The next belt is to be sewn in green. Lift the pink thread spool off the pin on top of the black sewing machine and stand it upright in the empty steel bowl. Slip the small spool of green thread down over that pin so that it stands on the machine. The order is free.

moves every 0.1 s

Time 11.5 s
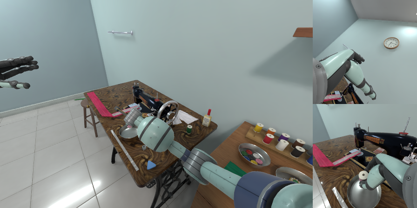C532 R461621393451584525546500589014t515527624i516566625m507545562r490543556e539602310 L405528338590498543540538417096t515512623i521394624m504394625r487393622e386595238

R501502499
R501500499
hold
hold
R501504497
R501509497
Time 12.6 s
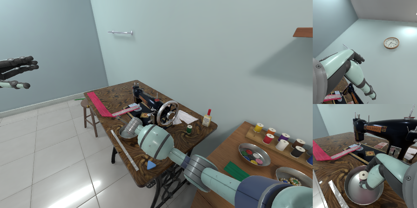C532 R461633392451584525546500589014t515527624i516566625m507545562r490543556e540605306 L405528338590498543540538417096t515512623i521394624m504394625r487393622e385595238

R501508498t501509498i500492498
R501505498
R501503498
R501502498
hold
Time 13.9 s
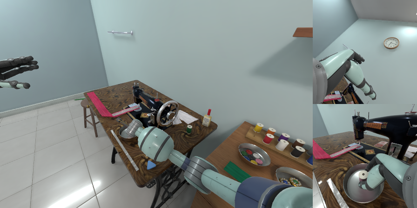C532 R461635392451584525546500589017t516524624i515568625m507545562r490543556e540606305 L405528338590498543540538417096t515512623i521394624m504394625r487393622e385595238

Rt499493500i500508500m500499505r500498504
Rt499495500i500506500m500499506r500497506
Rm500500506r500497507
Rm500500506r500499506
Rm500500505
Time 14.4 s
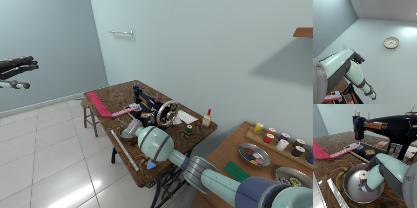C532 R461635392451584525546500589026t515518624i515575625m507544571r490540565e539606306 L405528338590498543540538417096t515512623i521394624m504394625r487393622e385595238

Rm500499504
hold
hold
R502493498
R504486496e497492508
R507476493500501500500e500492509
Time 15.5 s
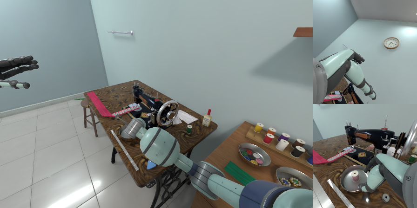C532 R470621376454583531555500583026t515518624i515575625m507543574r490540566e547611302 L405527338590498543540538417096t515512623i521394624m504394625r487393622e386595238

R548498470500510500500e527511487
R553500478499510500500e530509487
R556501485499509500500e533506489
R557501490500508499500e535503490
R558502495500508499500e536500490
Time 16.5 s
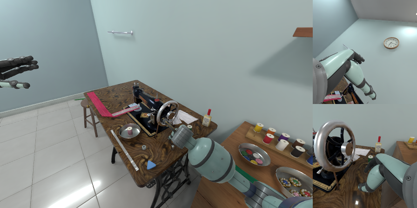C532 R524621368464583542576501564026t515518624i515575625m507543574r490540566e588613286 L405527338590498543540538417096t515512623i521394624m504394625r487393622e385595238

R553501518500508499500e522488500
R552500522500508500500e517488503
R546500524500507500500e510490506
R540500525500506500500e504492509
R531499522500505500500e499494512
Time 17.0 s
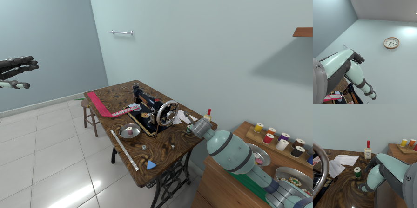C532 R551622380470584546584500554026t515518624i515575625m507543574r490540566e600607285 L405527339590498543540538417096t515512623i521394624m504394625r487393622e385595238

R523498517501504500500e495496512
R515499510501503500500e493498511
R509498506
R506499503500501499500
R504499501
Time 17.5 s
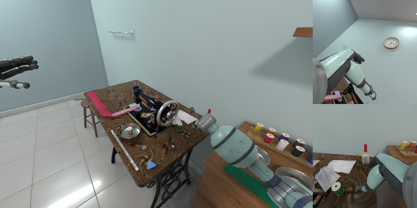C532 R560621388473583548587500549026t515518624i515575625m507543574r490540566e601605286 L405527338590498543540538417096t515512623i521394624m504394625r487393622e385595238

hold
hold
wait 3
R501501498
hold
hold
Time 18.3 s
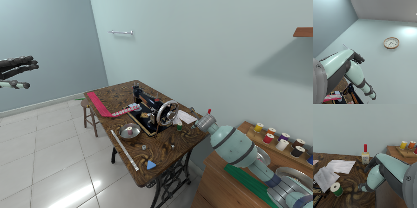C532 R561622388473584548587500549026t515518624i515575625m507543574r490540566e601605286 L405527338590498543540538417096t515512623i521394624m504394625r487393622e385595238

hold
R497501502500497501500t500497500i500503500
R492503506500493501500
R487506511500487500500
R482507516500483500500
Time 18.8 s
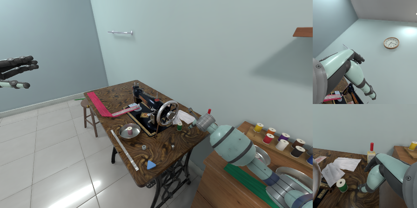C532 R556624392467584543580500561030t515516624i515578625m507543574r490540566e601604287 L405527338590498543540538417096t515512623i521394624m504394625r487393622e385595238

R480508518501481500500
R479508518501481500500
R480509517501481500500
R480509516500482500500
R483511513500487501500
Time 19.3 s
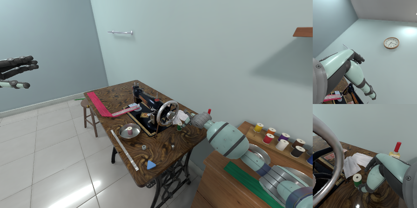C532 R545629401455584530555500583030t515515624i515578625m507543574r490540566e598602293 L405527338590498543540538417096t515512623i521394624m504394625r487393622e385595238

R487513510500492501500
R491512505
R495508502501499500500
R497505499
R499503499
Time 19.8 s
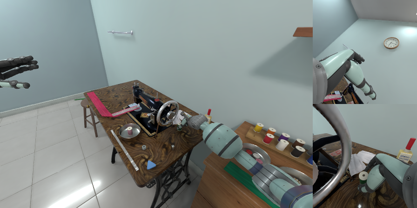C532 R541634404453584528551500586030t515515624i515578625m507543574r490540566e594603295 L405527338590498543540538417096t515512623i521394624m504394625r487393622e385595238

hold
R501500499500500500500
Re492497509
R501499498
hold
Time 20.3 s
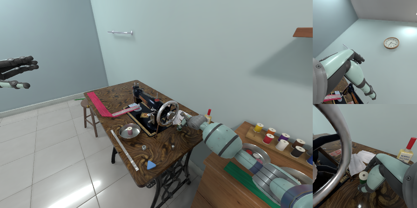C532 R541635404453584528551500586030t515515624i515578625m507543574r490540566e595602296 L405528338590498543540538417096t515512623i521394624m504394625r487393622e385595238

hold
R502500498t500503500i500498500
R503501498t500506500i500495500
hold
Rt500505500i500495500
Rt500504500i500495500
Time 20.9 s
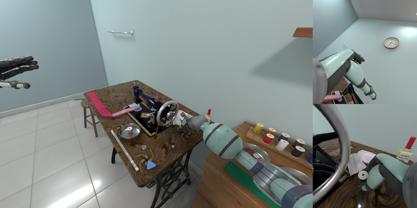C532 R541635404453584528551500586023t515521624i515573625m507543574r490540566e595602295 L405528338590498543540538417096t515512623i521394624m504394625r487393622e385595238

Rt500504500i500495500
Rt500504500i500495500
Rt500504500i500495500
Rt500505500i500495500
Rt500502500i500498500
Rt500506498i501494498m500500499r500500499
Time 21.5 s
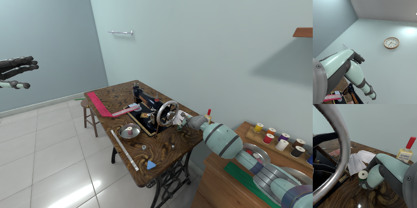C532 R541635404453584528551500586014t515526625i515567626m507543574r490540566e595602295 L405528338590498543540538417096t515512623i521394624m504394625r487393622e385595238

Rt500509497i501491497m500500497r500500497
R501500499
Rt501509498i501491498m500500497r500500497
R501498498m500500497r500500497
R502494497m500500497
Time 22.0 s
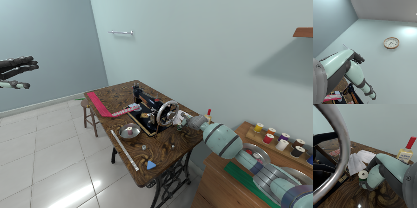C532 R541635404453584528551500586013t515527624i515566625m507543570r490540561e595602295 L405528338590498543540538417096t515512623i521394624m504394625r487393622e385595238

R505489496m500500497r500501497
R508479494
R510469493m500500497r500501497
R511459491500501500500
R510454489m500500497r500501498
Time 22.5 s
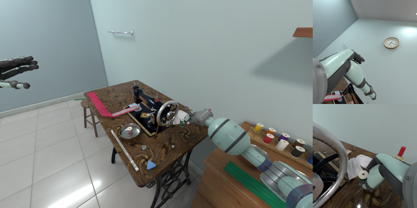C532 R545623401453584529551500586013t515527624i515566625m507543566r490541557e600598295 L405528338590498543540538417096t515512623i521394624m504394625r487393622e385595238

R508449489500502500500e505483513
R505447490
R501446493500502501500m500501499r500501499
R497446496
R492447499499501500500
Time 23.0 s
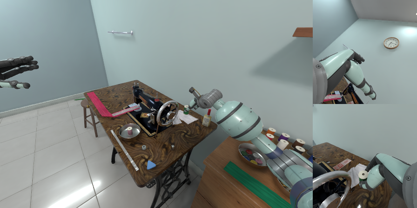C532 R546595398454583530554500584013t515527624i515566625m507544563r490543555e604589301 L405527338590498543540538417096t515512623i521394624m504394625r487393622e385595238

R487447501499502500500
R481450504500502500500
R477452508501502500500
R472455511501502500500
R468459512500502500500
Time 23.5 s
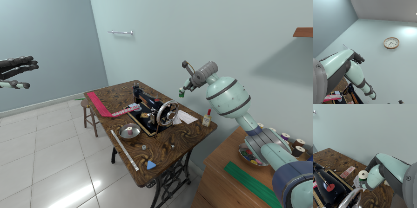C532 R535570401455583532557500582013t515527624i515566625m507544563r490543555e589580317 L405527338590498543540538417096t515512623i521394624m504394625r487393622e385595238

R463464514500502500500e451475531
R460471515501503500500e450474527
R456482516501503500500
R454493515501503500500
R459508511501503500500
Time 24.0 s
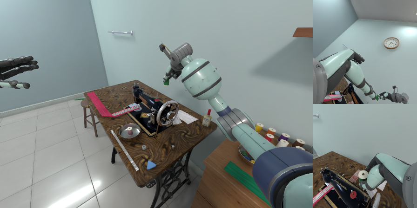C532 R516558410456584533561500580013t515527624i515566625m507544563r490543555e567569328 L405527338590498543540538417096t515512623i521394624m504394625r487393622e385595238

R467520505501503500500
R481524501500503500500
R491520499
R499514498
R501510498
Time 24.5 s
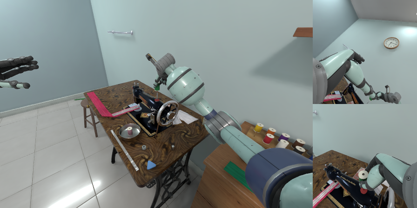C532 R503568413458584535564500577013t515527624i515566625m507544563r490543555e559573328 L405528338590498543540538417096t515512623i521394624m504394625r487393622e385595238

R501505498
R501503498
hold
hold
hold
hold
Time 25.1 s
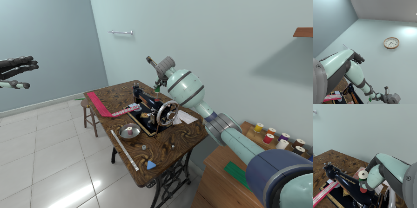C532 R504570413458584535564500577013t515527624i515566625m507544563r490543555e560575327 L405527338590498543540538417096t515512623i521394624m504394625r487393622e385595238

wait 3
R500501499
R500502499
R500503498
R501503498
R501503498
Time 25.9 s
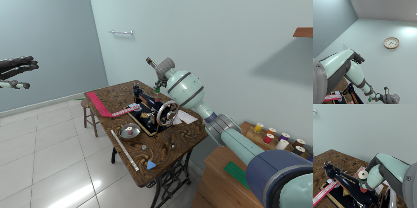C532 R503572413458584535564500577013t515527624i515566625m507544563r490543555e560575327 L405528338590498543540538417096t515512623i521394624m504394625r487393622e385595238

R501502498
R501503498
R501503498
R500502498
hold
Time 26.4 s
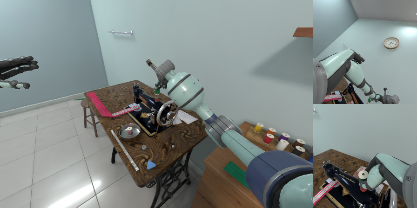C532 R503574413458584535564500577013t515527624i515566625m507544563r490543555e560577327 L405528338590498543540538417096t515512623i521394624m504394625r487393622e385595238

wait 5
R500498499
hold
hold
R501499498
R501500498
R501503498
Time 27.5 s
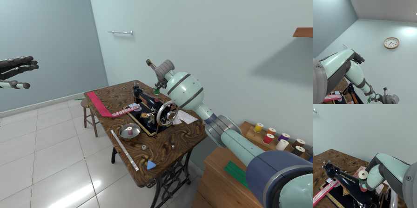C532 R503573413458584535564500577013t515527624i515566625m507544563r490543555e560576327 L405528338590498543540538417096t515512623i521394624m504394625r487393622e385595238

R501507498
R501510498e497501500
R501512498
R501512498
R501512498
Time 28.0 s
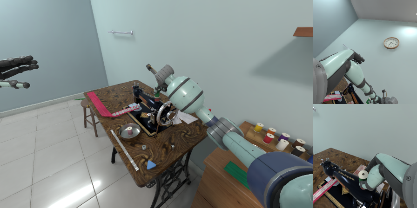C532 R503579413458584535564500577013t515527624i515566625m507544563r490543555e562579325 L405527338590498543540538417096t515512623i521394624m504394625r487393622e385595238

R501512498
R501510498t500509498m500501500
R500507498
R500505498
hold
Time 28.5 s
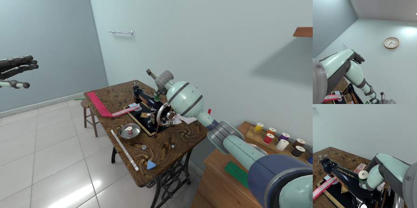C532 R503584413458584535564500577014t515527624i515566625m507545563r490543555e562581324 L405527338590498543540538417096t515512623i521394624m504394625r487393622e385595238

hold
R501501499
hold
Rt500507499i501493499
Rt500502500i501498500
Rt500499500i500501500
hold
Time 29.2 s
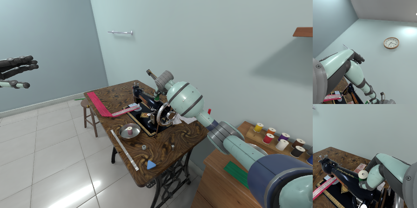C532 R503584413458584535564500577015t516526624i515567626m507545563r490543555e562582324 L405527338590498543540538417096t515512623i521394624m504394625r487393622e385595238

Rt500499500i500501500
Ri500501500
Rt500497500i500503500
Rt500494500i500507500m500499503r500499503
Rt500492500i500509500m500499506r500499505
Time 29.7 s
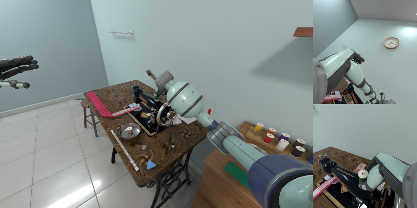C532 R503585413458584535564500577021t515522624i515571625m507545564r490543556e562582324 L405527338590498543540538417096t515512623i521394624m504394625r487393622e385595238

Rm499500506r500499505
Rm499500506r500499506
Rm500499505r500499505
R501498498m500499504r500499504
R502495497
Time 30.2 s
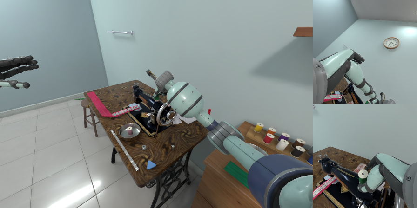C532 R503585413458584535564500577029t515516624i515577625m506544573r490541564e562582324 L405527338590498543540538417096t515512623i521394624m504394625r487393622e385595238

R504490496
R507483494r500500501
R509477491
R512472489
R515470487
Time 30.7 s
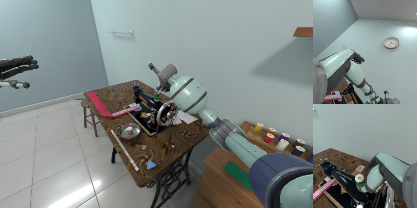C532 R507576410458584535564500577029t515516624i515577625m506543574r490540566e564579325 L405527338590498543540538417096t515512623i521394624m504394625r487393622e385595238

R518468485e505486505
R518468484e506484505
R517470486
R514474487
R510483490
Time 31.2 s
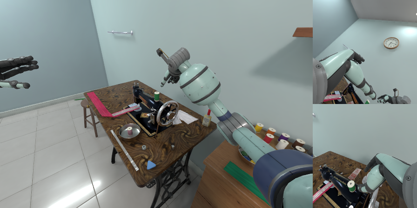C532 R515560403458584535564500577029t515516624i515577625m506543574r490540566e570573326 L405527338590498543540538417096t515512623i521394624m504394625r487393622e385595238

R507488494
R504494497
hold
R500499498
hold
hold
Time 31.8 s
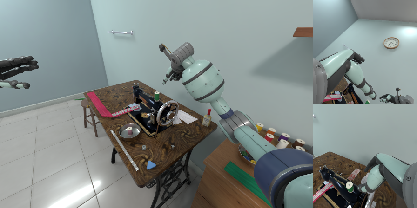C532 R517557402458584535564500577029t515516624i515577625m506543574r490540566e571572327 L405527338590498543540538417096t515512623i521394624m504394625r487393622e385595238

hold
R501500498500500501500
hold
hold
hold
hold
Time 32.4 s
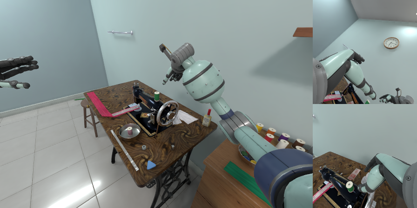C532 R517557402458584535564500577029t515516624i515577625m506543574r490540566e571572327 L405527338590498543540538417096t515512623i521394624m504394625r487393622e385595238

hold
hold
hold
hold
hold
